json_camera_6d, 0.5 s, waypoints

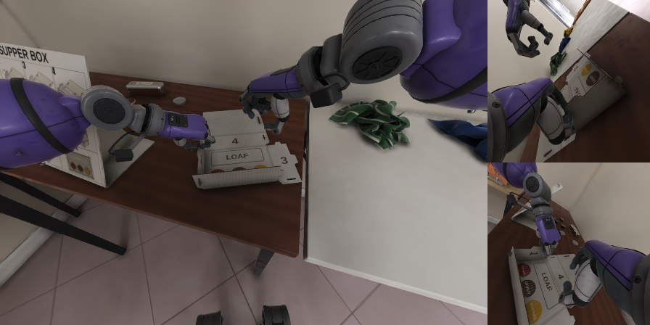R 34 -85 362, -12 53 84, -74 -61 28, 17, tips 17 25 106, 17 70 107, 6 43 74, -10 40 66. L -115 -44 462, 11 33 94, -97 23 3, 0, tips 17 -34 107, 20 -48 105, 6 -45 63, -10 -44 55. Base. Head -5 50. Camera 1175, 0 -64 -77
{"right": {"position": [0.034, -0.085, 0.362], "rotation": [-0.659, 0.588, -0.469, -0.742, -0.607, 0.283], "gripper": 0.017, "thumb": [0.017, 0.025, 0.106], "index": [0.017, 0.070, 0.107], "middle": [0.006, 0.043, 0.074], "ring": [-0.010, 0.040, 0.066]}, "left": {"position": [-0.115, -0.044, 0.462], "rotation": [0.210, 0.914, -0.346, -0.972, 0.234, 0.029], "gripper": 0.000, "thumb": [0.017, -0.034, 0.107], "index": [0.020, -0.048, 0.105], "middle": [0.006, -0.045, 0.063], "ring": [-0.010, -0.044, 0.055]}, "base": [0.000, 0.000, 0.000], "head": [-0.088, 0.872]}

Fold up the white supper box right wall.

{"right": {"position": [0.077, -0.076, 0.411], "rotation": [-0.344, 0.729, -0.591, -0.928, -0.362, 0.093], "gripper": 0.016, "thumb": [0.017, 0.025, 0.106], "index": [0.017, 0.070, 0.107], "middle": [0.006, 0.043, 0.074], "ring": [-0.010, 0.040, 0.066]}, "left": {"position": [-0.115, -0.040, 0.464], "rotation": [0.208, 0.913, -0.350, -0.972, 0.232, 0.028], "gripper": 0.000, "thumb": [0.021, -0.042, 0.103], "index": [0.022, -0.038, 0.097], "middle": [0.006, -0.045, 0.063], "ring": [-0.010, -0.044, 0.055]}, "base": [0.000, 0.000, 0.000], "head": [-0.088, 0.872]}
